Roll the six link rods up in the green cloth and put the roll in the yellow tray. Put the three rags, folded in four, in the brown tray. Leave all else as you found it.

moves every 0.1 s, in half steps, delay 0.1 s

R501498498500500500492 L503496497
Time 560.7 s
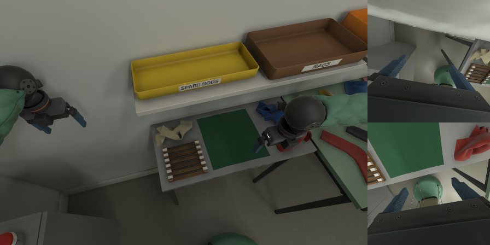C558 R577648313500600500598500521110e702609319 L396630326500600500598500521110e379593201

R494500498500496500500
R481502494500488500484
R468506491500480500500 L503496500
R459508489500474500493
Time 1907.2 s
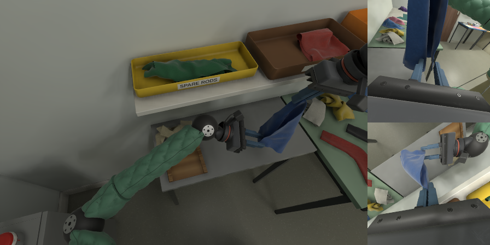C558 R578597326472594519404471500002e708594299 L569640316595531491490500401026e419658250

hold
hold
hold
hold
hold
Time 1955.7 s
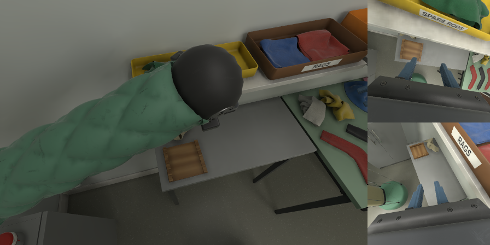C558 R619595325432573509496484599029e756559242 L512591309508591540596482521060e398572234

R498548496e496552510 L498546496e505554504
R500538497e496548510 L498538496e503546505
R498538499e495546512 L500538497e503546505
R498540499e495546512 L498542499e503546505
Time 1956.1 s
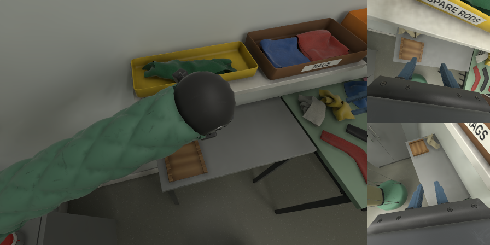C558 R619604325432573509496484599029e756566242 L512599309508591540596482521060e398580234

R497546497e496550510 L498546499e505550504
R498536496e495544509 L497536497e502544504
R498534496e496544510 L498534496e503542505
R500540497e496548510 L498542496e503548505
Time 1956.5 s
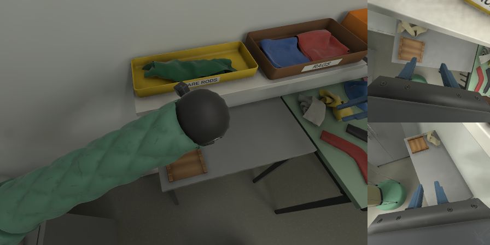C558 R619613325432573509496484599029e756575242 L512608309508591540596482521060e398589234

R498546499e496552510 L498548496e503554505
R498544499e496552510 L498544499e505552504
R497536497e496546510 L498538499e503544505
R498540496e495544509 L500540497e502544504
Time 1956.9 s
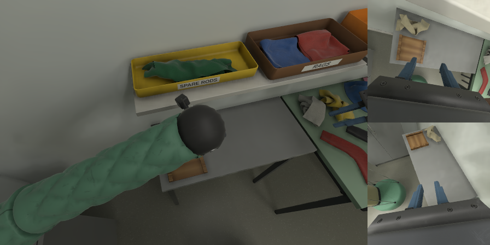C558 R619623325432573509496484599029e756585242 L512618309508591540596482521060e398598234

R498542496e495548509 L498542496e502548504
R500544497e495552509 L498544496e505552504
R498536499e496544510 L498536499e505544504
R498532499e496538510 L498532499e503538505
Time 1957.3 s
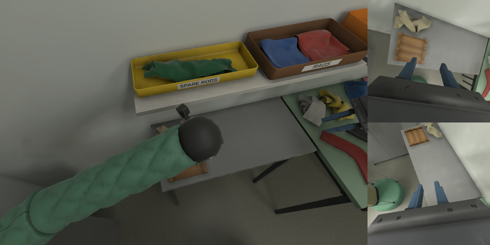C558 R619632325432573509496484599029e756596242 L512628309508591540596482521060e398609234

R497536497e496542510 L498536499e502542504
R498540499e495548509 L498542496e502550504
R498544496e495552509 L498546496e503552503
R498540499e496546507 L498540499e502546504
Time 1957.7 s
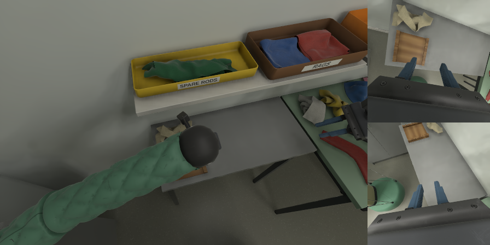C558 R619641325432573509496484599029e756604242 L512636309508591540596482521060e398618234

R498542496e496548507 L498540499e503546505
R498536499e495548509 L500538497e503548505
R500532497e495546509 L498534496e503544505
R498522499e495536509 L498524499e503534505
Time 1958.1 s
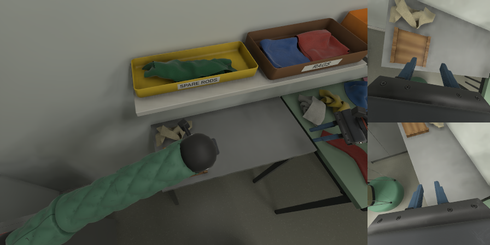C558 R619649325432573509496484599029e756613242 L512645309508591540596482521060e398627234

R498514499e495526509 L498516499e503524505
R497506497e493514508 L500506497e502514504
hold
hold
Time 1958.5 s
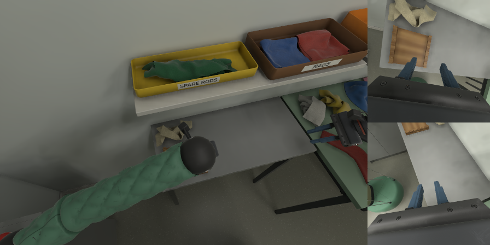C558 R619652324432573509496484599029e756617242 L512647309508591540596482521060e398629234

hold
L496500499500500500494
L478506504504500498500
L457514513505502497492
L439522519508504497500
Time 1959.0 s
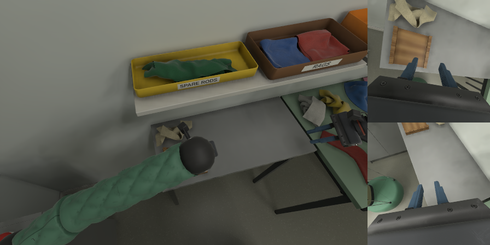C558 R619652325432573509496484599029e756617242 L509648310509591542596481520048e396631229

L428526525510504495494
L418530527511504494500
L414530529512504492494
L415530527514504493500e472506423
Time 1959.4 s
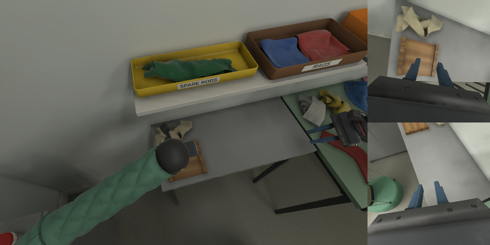C558 R619652324432573509496484599029e756617242 L495654315514587547596477516036e388634213

L414532529512504495495
L422528525511504494500
L429526524511504494494
L445518518508504497500
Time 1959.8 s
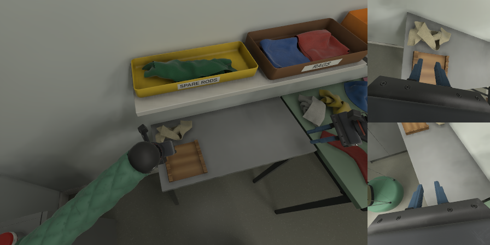C558 R619652324432573509496484599029e756617242 L478661322519582553595471511025e384634198

L456514515507502498500
L475508507
L492502501501500498500
hold
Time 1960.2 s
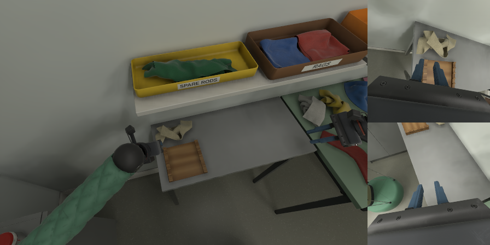C558 R619652324432573509496484599029e756617242 L470664324521580556595469508025e382634194

hold
hold
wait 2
L503498500
hold
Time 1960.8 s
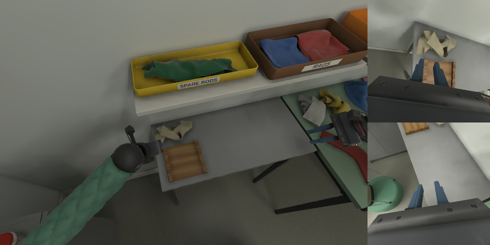C558 R619652324432573509496484599029e756617242 L470663324521580556595469508025e382634194

hold
hold
L493500502499500492500
L488502505497500482500
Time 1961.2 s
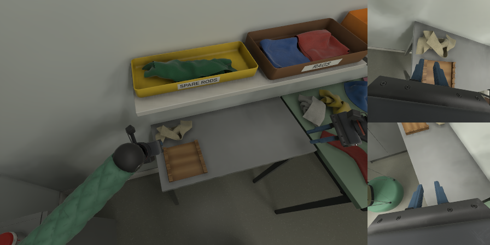C558 R619652325432573509496484599029e756617242 L471664325523580556594467508025e383635194

L482506508495500475500
L481508510494500471497
L477508512492500467500
L475508513493500465500
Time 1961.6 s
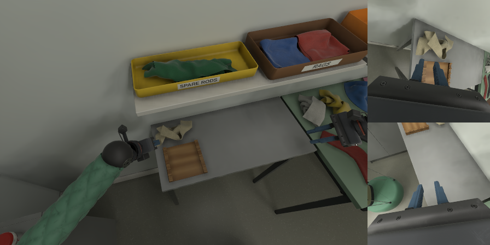C558 R619652324432573509496484599029e756617242 L467666327539576552586449510022e382636190

L475508513495500464500
L477508514495502464500e501514493
L478508516496502462500
L481508516496502465500
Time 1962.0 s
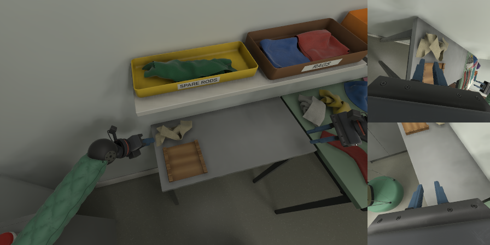C558 R619652324432573509496484599029e756617242 L462668331558566549570429512022e382638187

L487510515499502467497
L493508515502502470497
L498508517505504473497
L503512518508506472497
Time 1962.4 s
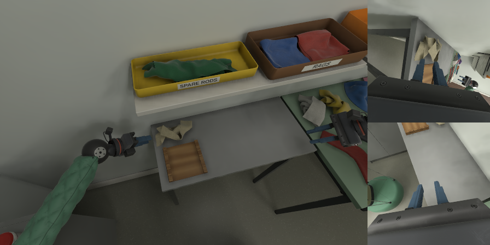C558 R619652324432573509496484599029e756617242 L460670334572551547553416511019e383645187

L508514518512508474500
L511516518514510475500
L513514516515514476500
L514514515515514476500
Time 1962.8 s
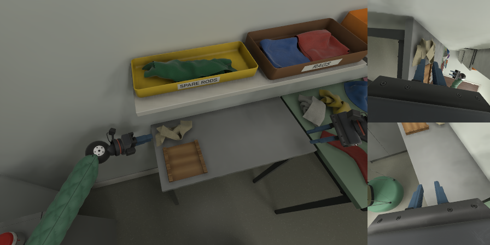C558 R619652324432573509496484599029e756617242 L461673338582535546539408501019e386653189

L515516513514514478500
L500500497500500500500
hold
hold
